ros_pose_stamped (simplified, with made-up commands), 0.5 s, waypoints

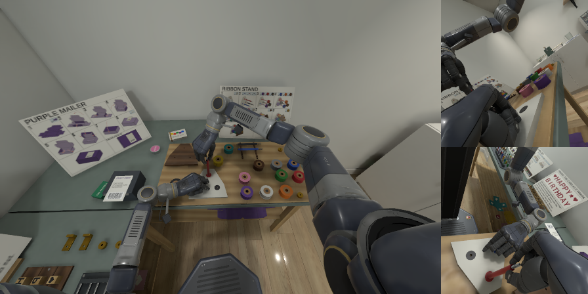R 500 -14 140, 0 0 -100, -62 79 0, 2, tips 15 34 124, 16 58 126, 7 44 74, -10 40 66, -22 39 59. L 427 0 29, 17 -63 -76, -20 73 -65, 0, tips 21 -44 80, 17 -48 125, 6 -44 75, -10 -40 66, -23 -38 59. Base. Camera 109 -12 638, 67 -10 -73, -15 -99 0
right_pose: {position: {x: 0.4999, y: -0.0139, z: 0.1396}, orientation: {x: 0.327, y: -0.945, z: 0.001, w: 0.001}}
right_gripper: {position: 0.0021}
right_thumb: {thumb_x: 0.0148, thumb_y: 0.0339, thumb_z: 0.1244}
right_index: {index_x: 0.0157, index_y: 0.0585, index_z: 0.1258}
right_middle: {middle_x: 0.0067, middle_y: 0.0435, middle_z: 0.0742}
right_ring: {ring_x: -0.0098, ring_y: 0.0402, ring_z: 0.0661}
right_little: {little_x: -0.0216, little_y: 0.0391, little_z: 0.0594}
left_pose: {position: {x: 0.4267, y: -0.0002, z: 0.0285}, orientation: {x: -0.124, y: 0.929, z: -0.346, w: 0.045}}
left_gripper: {position: 0.0000}
left_thumb: {thumb_x: 0.0213, thumb_y: -0.0442, thumb_z: 0.0801}
left_index: {index_x: 0.0170, index_y: -0.0481, index_z: 0.1246}
left_middle: {middle_x: 0.0059, middle_y: -0.0436, middle_z: 0.0748}
left_ring: {ring_x: -0.0098, ring_y: -0.0403, ring_z: 0.0660}
left_little: {little_x: -0.0227, little_y: -0.0385, little_z: 0.0594}
base: {forward: 0.0000, left: 0.0000, turn_left: 0.000}

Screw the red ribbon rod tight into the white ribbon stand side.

right_pose: {position: {x: 0.5016, y: -0.0143, z: 0.1381}, orientation: {x: 0.051, y: -0.999, z: 0.001, w: -0.002}}
right_gripper: {position: 0.0001}
right_thumb: {thumb_x: 0.0169, thumb_y: 0.0504, thumb_z: 0.1186}
right_index: {index_x: 0.0187, index_y: 0.0417, index_z: 0.1193}
right_middle: {middle_x: 0.0067, middle_y: 0.0437, middle_z: 0.0689}
right_ring: {ring_x: -0.0097, ring_y: 0.0402, ring_z: 0.0607}
right_little: {little_x: -0.0200, little_y: 0.0391, little_z: 0.0542}
left_pose: {position: {x: 0.4280, y: 0.0001, z: 0.0168}, orientation: {x: -0.125, y: 0.932, z: -0.337, w: 0.044}}
left_thumb: {thumb_x: 0.0210, thumb_y: -0.0439, thumb_z: 0.0798}
left_index: {index_x: 0.0209, index_y: -0.0328, index_z: 0.1178}
left_middle: {middle_x: 0.0059, middle_y: -0.0436, middle_z: 0.0747}
left_ring: {ring_x: -0.0102, ring_y: -0.0405, ring_z: 0.0656}
left_little: {little_x: -0.0227, little_y: -0.0385, little_z: 0.0593}
base: {forward: 0.0001, left: 0.0000, turn_left: 0.000}
